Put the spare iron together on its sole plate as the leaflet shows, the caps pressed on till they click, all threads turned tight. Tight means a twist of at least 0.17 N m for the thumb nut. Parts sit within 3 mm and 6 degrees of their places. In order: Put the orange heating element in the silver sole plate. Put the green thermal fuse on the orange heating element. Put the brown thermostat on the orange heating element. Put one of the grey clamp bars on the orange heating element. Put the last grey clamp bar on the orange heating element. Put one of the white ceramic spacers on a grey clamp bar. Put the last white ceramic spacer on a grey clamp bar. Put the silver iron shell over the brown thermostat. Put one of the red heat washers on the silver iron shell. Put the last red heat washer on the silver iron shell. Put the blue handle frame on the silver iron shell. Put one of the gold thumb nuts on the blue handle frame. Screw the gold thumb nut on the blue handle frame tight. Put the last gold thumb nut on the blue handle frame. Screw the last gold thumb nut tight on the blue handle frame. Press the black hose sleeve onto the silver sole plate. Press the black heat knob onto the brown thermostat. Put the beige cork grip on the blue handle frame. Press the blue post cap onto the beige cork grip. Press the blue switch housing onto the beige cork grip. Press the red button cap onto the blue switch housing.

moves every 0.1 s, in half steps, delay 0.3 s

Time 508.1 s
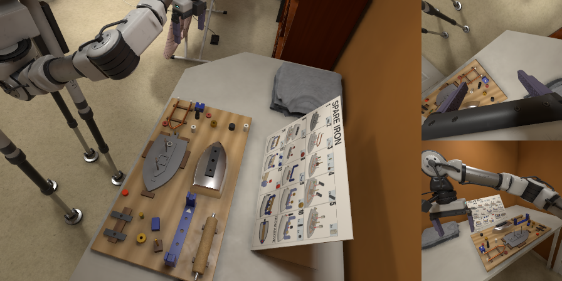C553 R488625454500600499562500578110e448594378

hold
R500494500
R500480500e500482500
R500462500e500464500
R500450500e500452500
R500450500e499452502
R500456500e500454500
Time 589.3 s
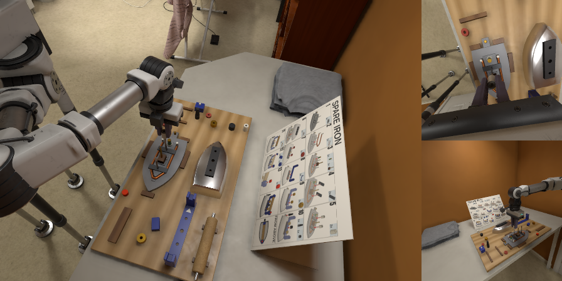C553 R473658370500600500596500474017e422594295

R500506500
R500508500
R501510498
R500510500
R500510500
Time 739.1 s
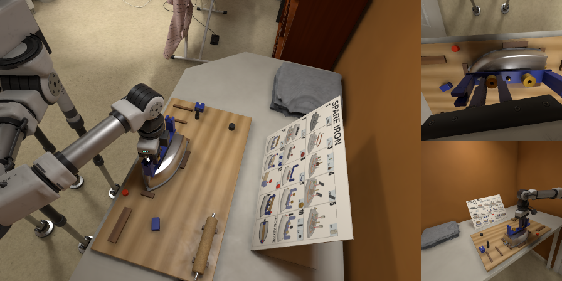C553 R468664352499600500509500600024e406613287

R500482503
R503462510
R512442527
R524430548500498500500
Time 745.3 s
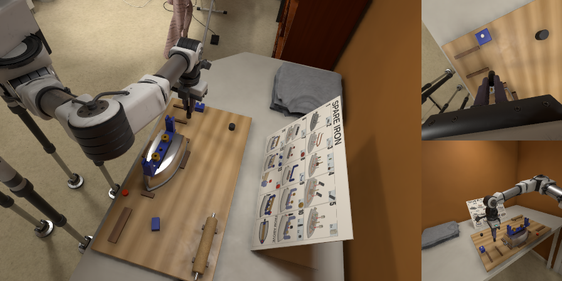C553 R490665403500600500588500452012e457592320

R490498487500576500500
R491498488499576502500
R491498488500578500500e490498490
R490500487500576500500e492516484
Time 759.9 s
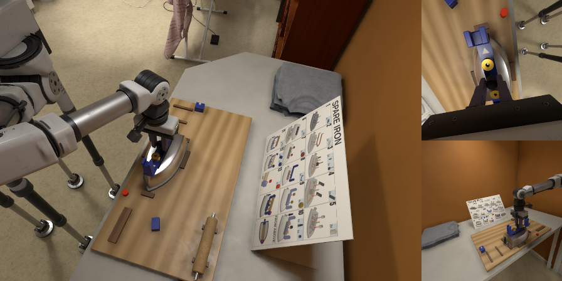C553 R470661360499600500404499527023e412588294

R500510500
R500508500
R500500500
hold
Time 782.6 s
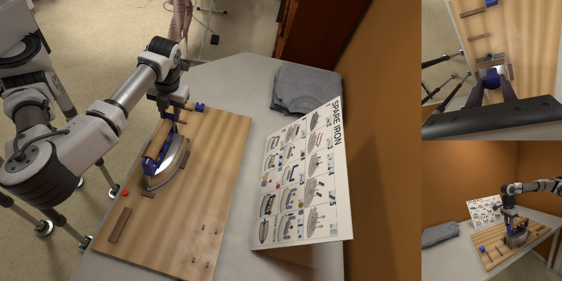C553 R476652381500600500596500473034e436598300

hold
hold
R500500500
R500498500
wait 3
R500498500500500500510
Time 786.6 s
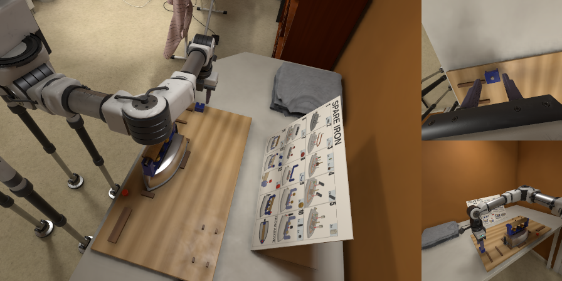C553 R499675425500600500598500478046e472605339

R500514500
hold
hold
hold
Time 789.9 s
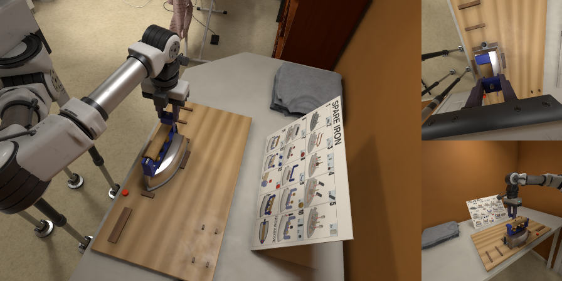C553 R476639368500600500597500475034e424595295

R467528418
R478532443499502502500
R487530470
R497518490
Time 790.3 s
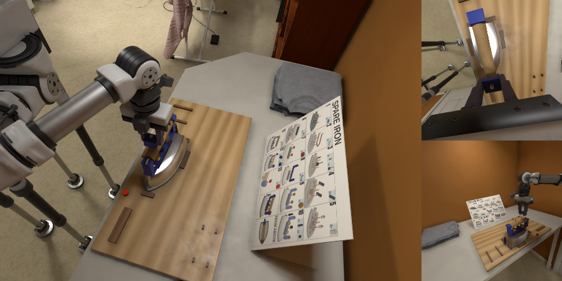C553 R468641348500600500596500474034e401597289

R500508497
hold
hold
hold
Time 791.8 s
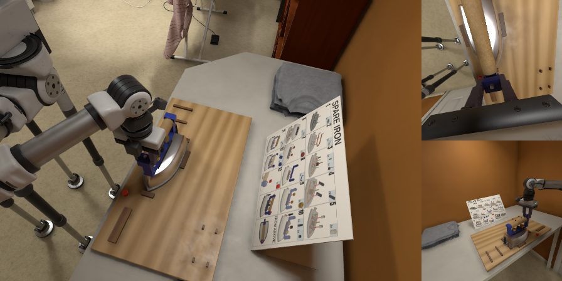C553 R465649340500600500596500472034e393603287

hold
hold
hold
hold
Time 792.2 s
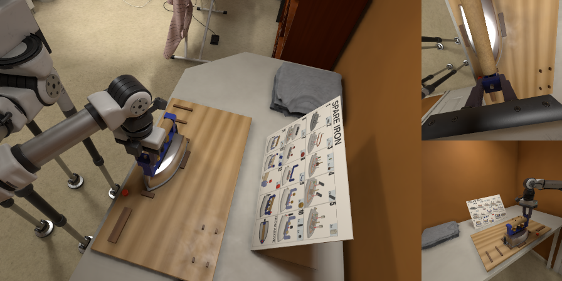C553 R465649340500600500596500472034e393603287

R500504500
R500508500
R500512500
R500500500
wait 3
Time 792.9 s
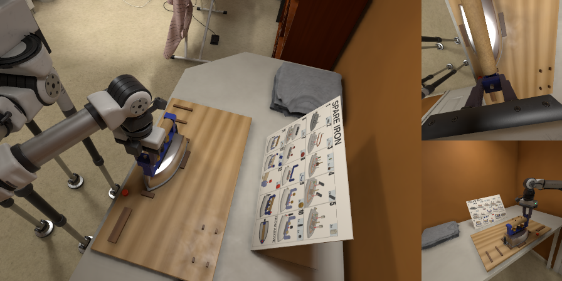C553 R465649340500600500596500472034e393603287

hold
hold
R498502499
hold
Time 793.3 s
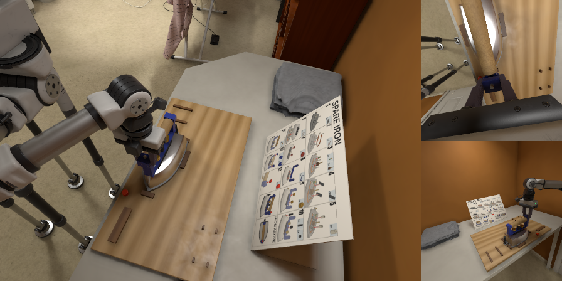C553 R465649340500600500596500472034e393603287

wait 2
R502500501
hold
R500500503
hold
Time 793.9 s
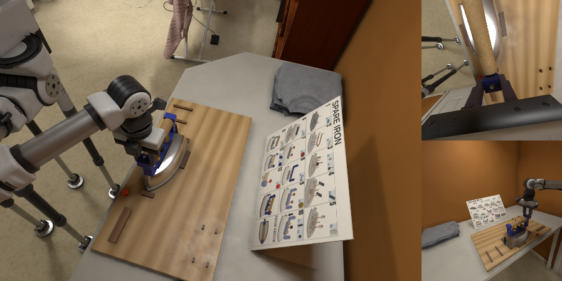C553 R465649340500600500596500472034e393604287

R499500502
hold
R497500500
R498500499
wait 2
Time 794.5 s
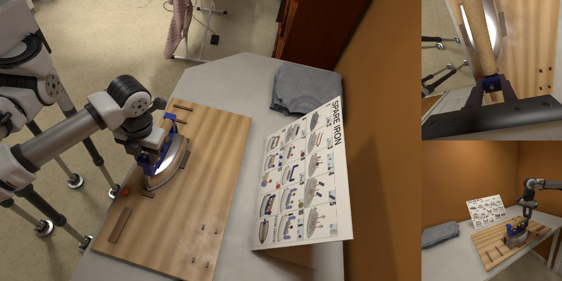C553 R465649340500600500596500472034e393603287

R500500500
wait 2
R500502500
R500504500
R500508500
R500508500
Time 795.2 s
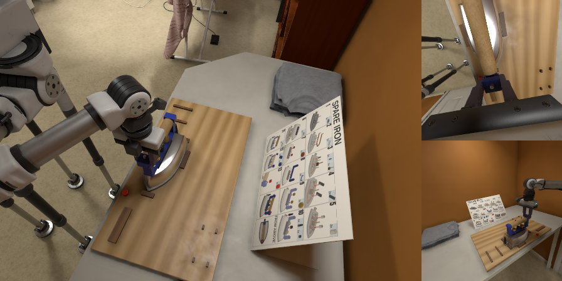C553 R465649340500600500596500472034e393604287

R500508500
R500508500
R500508500
R500500500
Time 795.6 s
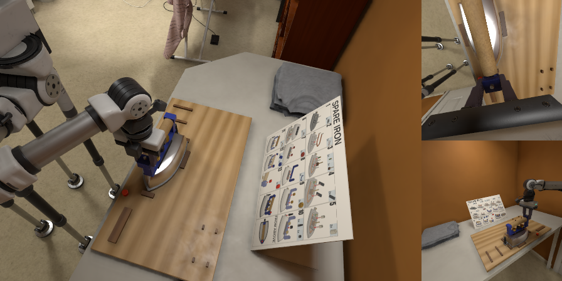C553 R465651340500600500596500472034e393604287

hold
hold
hold
hold
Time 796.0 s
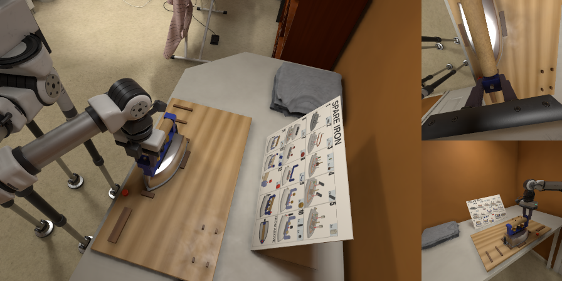C553 R465651340500600500596500472034e393604287

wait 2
R500502500
R500506500
R500508500
R500510500
R500514500
R500516500
R500518500
R499520502
R499522502
R500502500
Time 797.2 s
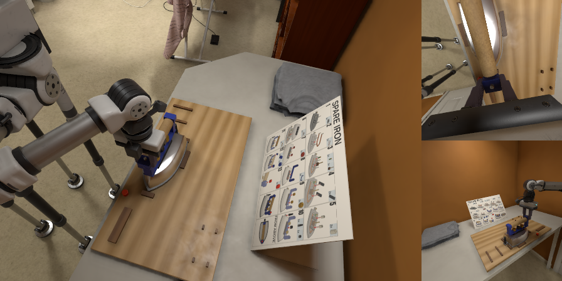C553 R465651340500600500596500472034e393605287

hold
hold
hold
hold
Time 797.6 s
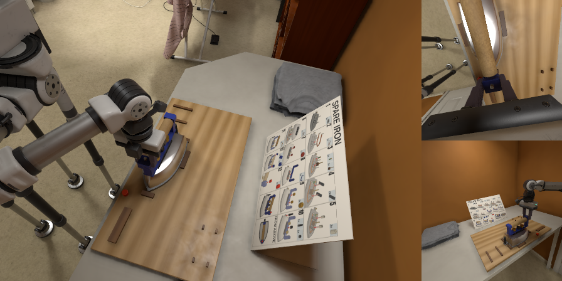C553 R465651340500600500596500472034e393605287

hold
R499500502
R499498502
hold
hold
hold
R499498502500500500510
R499498502500500500509
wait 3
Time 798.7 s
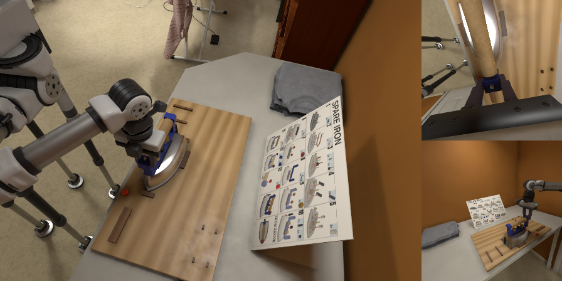C553 R465651340500600500596500472034e393605287

hold
R501490498500498500500
R498474499500496500500
R494456498500482500500
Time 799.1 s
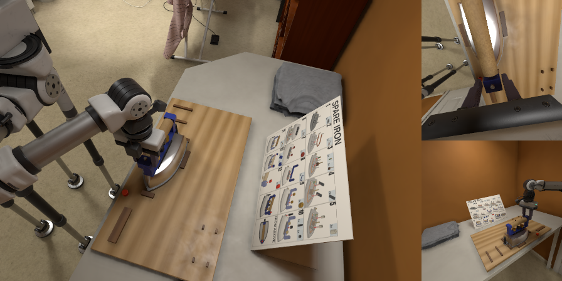C553 R465651341500600500596500472043e393604287

R486442495499460502500e482458507
R482444491500442500482e477458510
R480458490500432500500e467460510
R477478490500430500500e469486504
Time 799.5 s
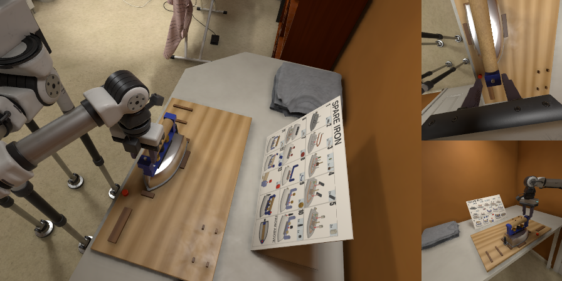C553 R464645340500600500598500481043e392603287

R478490489499428502500e468482506
R477500490500428500500e469494504
R477506490500428500500e466494505
R477512490500430500500e473512500
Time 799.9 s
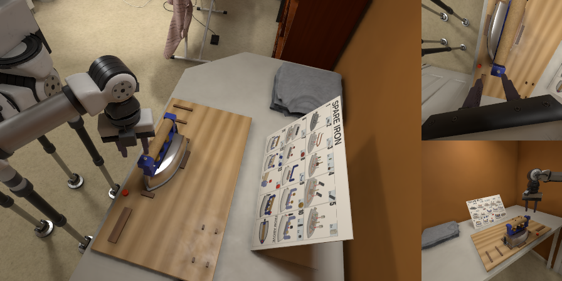C553 R460637338500600500596500528033e387595289

R478518489499430502500e474510501
R480524490500428500500e472514501
R477530490498428499500e471528498
R477538490498428499500e476544495
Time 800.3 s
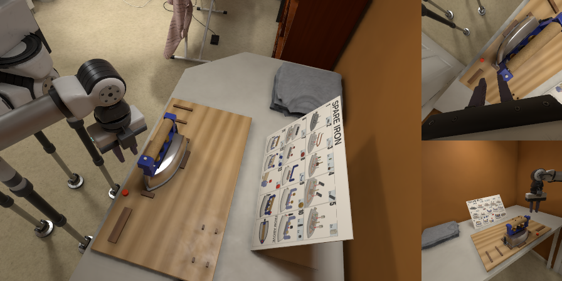C553 R455639336500600500571500571025e380595289

R478548489499430502500e471530498
R478562489499430502500e467532500
R478578489499432502500e470554497
R482588491500442500500e472570497
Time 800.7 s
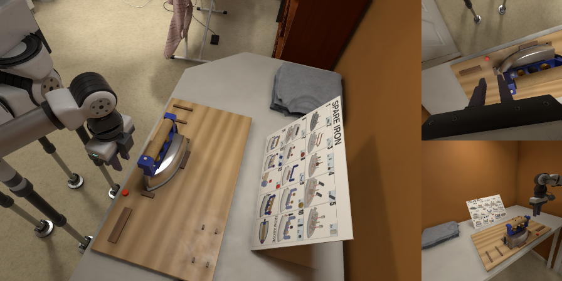C553 R451645334500600500527500596025e374601289

R488594493500458500500e480566500
R492580497498474499500e486548502
R496558499
R500532500500496500500
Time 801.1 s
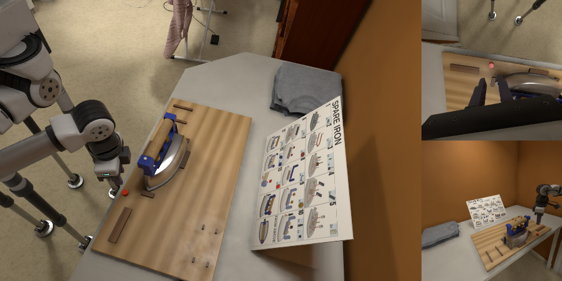C553 R447662332500600500484500599025e368611289

R500514500
hold
hold
hold
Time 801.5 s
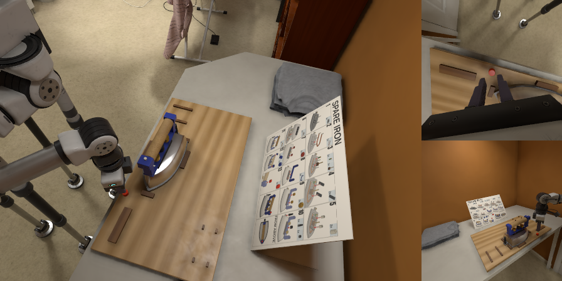C553 R446672332500600500475500597025e366619289

hold
R500512500
R500526500
R500544500
R500552500
R499546502
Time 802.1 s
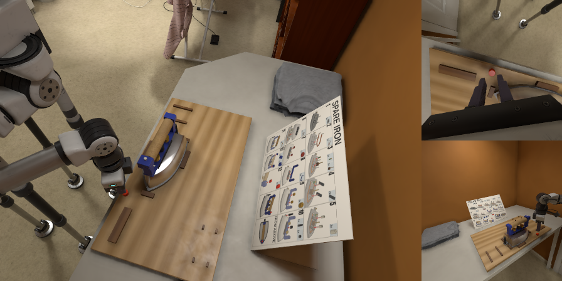C553 R446673332500600500475500597025e366619289

R499532502
R500516500500500500500
R500506500
hold
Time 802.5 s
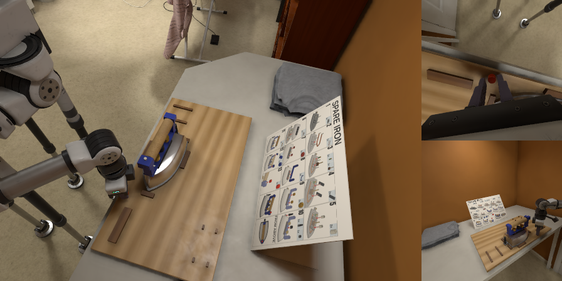C553 R446682332500600500475500597025e366624289

hold
R500500500500500500483
hold
hold
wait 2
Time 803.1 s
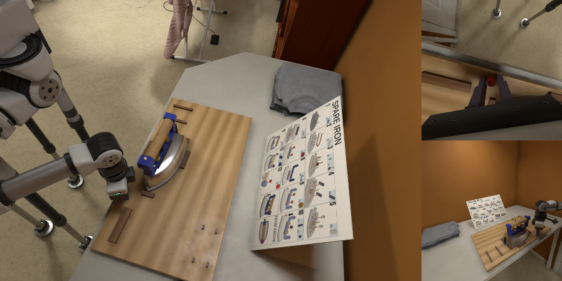C553 R446685332500600500475500597025e366624289

hold
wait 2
R500482500
R500460500
R502430501500506500500
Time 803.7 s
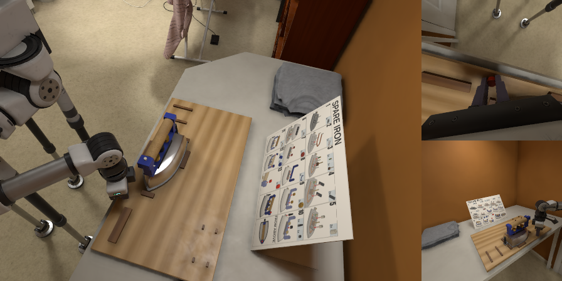C553 R446685332500600500475500597017e366624289

R503408502500512500500
R508394503500524500500e515450496
R514392505502536501500e521444496
R517396508502552501500
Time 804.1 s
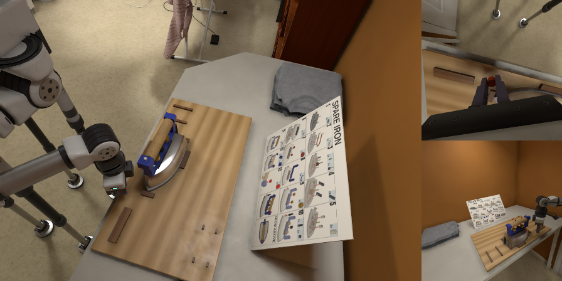C553 R446674332500600500478500598017e366620289

R520406510502564501500
R524422511500572500500
R524440511500576500500
R524454511500576500500
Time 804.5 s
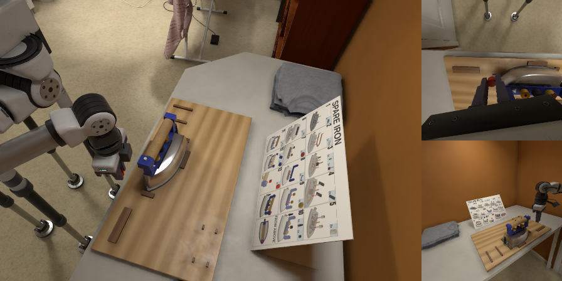C553 R449653333500600500506500600017e370608288

R524464511501576498500e515436516
R524474511501574498500e514438518
R523482510501574498500e519462512
R523488510500576500500e526484502
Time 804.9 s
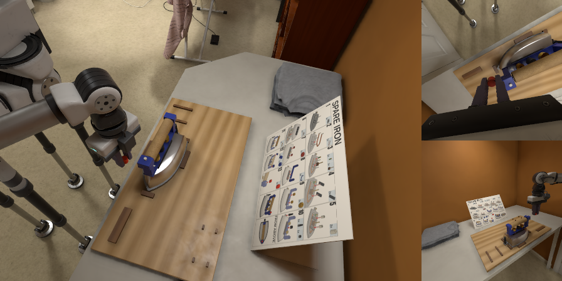C553 R454641335499600499556501583017e375594290

R524492508500576500500e531500496
R524498508500574500500e532500497
R523506510501574498500e531508496
R523512510501572498500e529510494
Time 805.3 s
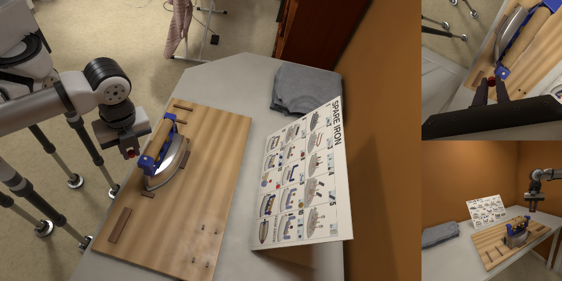C553 R458638337499600500590501543017e379585292

R521518508501566498500e523500500
R515522506500548500500e516494502
R509522504500530500500e514506498
R503514502500516500500e509514494
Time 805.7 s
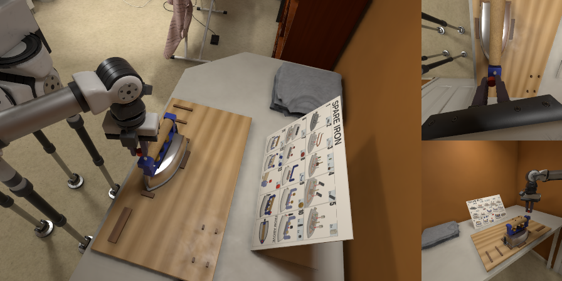C553 R463639339500600500600500493017e386586291

hold
R500500500
hold
hold
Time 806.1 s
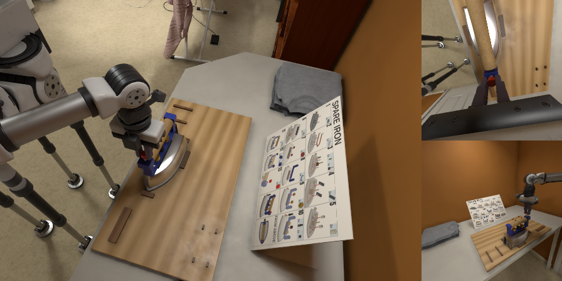C553 R465643340500600500596500473017e389587291

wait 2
R500504500
R500508500
R500510500500502500500
R500510500
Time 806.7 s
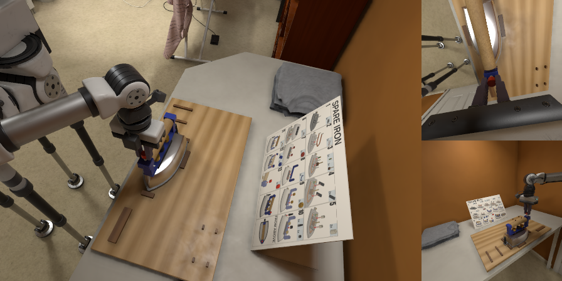C553 R465643340500600500596500473017e389587291

R500512500
R500512500
R500512500
R500510500
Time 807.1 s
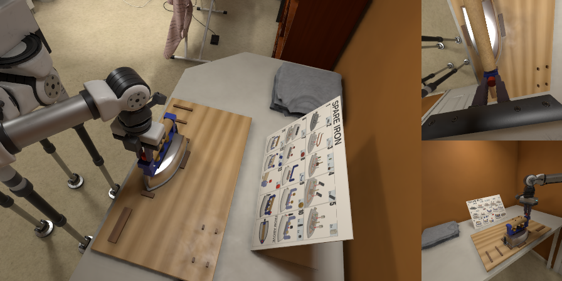C553 R465645340500600500596500472017e389588291

R500506500
R500500500
hold
hold
hold
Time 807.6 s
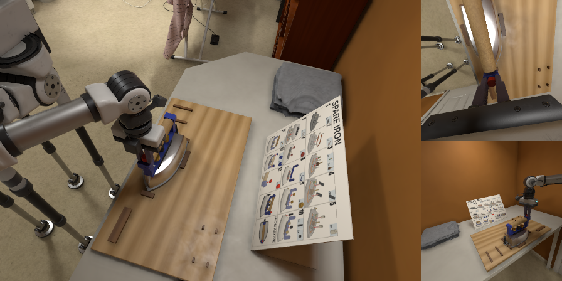C553 R465646340500600500596500472017e389589290

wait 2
R500502500
R500504500
R500506500
R500510500
R500512500
R500514500
R502516501
R502518501
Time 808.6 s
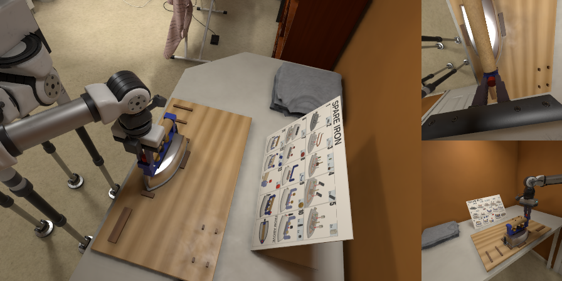C553 R465647340500600500596500472017e389589290

R500520500
R503502500
hold
hold
hold
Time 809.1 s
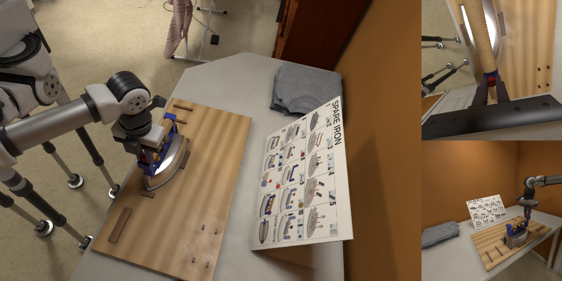C553 R465647340500600500596500472017e389589290

hold
hold
R500498500
hold
hold
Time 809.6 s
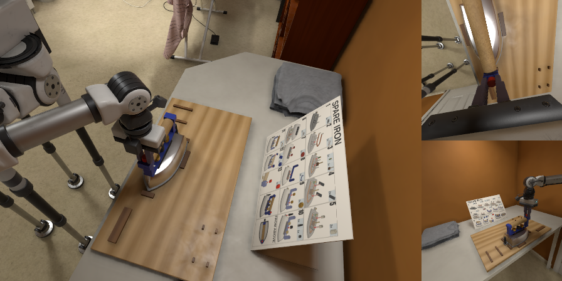C553 R465647340500600500596500472017e389589290

hold
hold
R500496500500500500510
R500496500500500500509
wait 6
R500494500502500501534
R499480502
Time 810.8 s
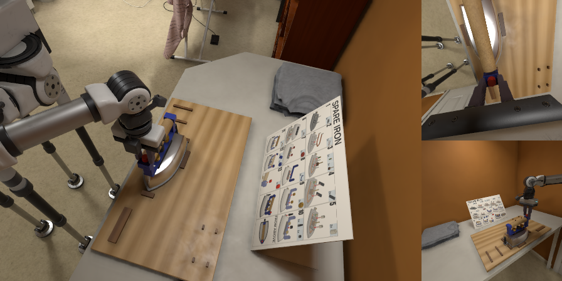C553 R465646340500600500596500472026e389589290

R498458493500500500500
R494438481
R489430464
R486434452
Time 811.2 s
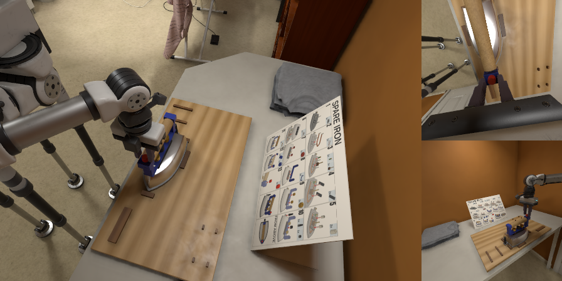C553 R465644340499600500596501472030e389588291

R484452451
R489472462
R494488475
hold
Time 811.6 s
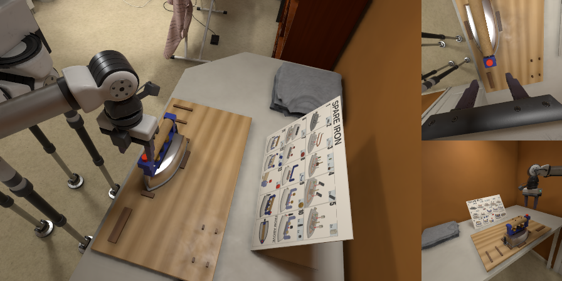C553 R463630332500600500596500472060e383585292

hold
hold
hold
hold
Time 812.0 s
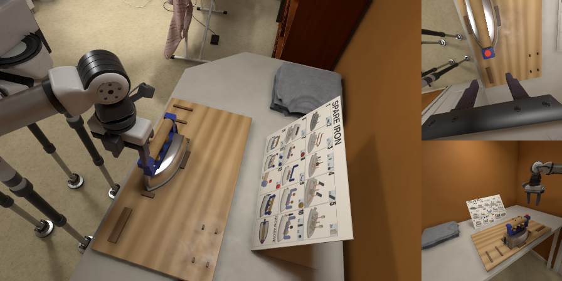C553 R461628328500600500596500472060e380586292

hold
hold
hold
hold
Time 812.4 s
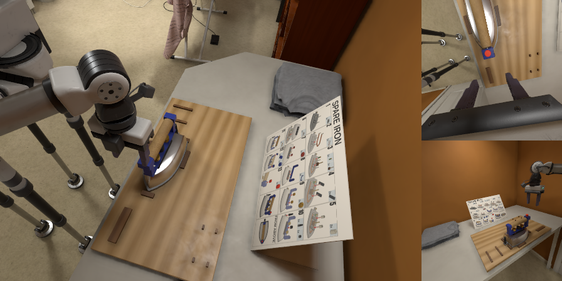C553 R461628328499600500596501472060e380586292

hold
hold
hold
hold
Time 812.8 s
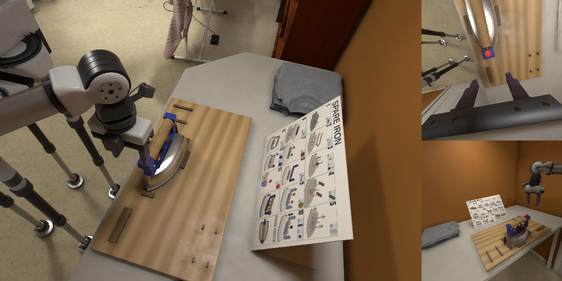C553 R461628328499600500596501472060e380586292

done
